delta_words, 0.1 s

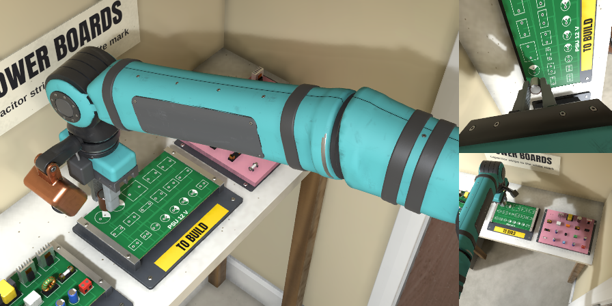R -165 825 673, 0 100 0, 78 0 -63, 20. Camera 873, 2 73 68, 100 -3 0

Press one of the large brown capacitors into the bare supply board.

R left 6 down 8 near 9 tipaway 0 close 20
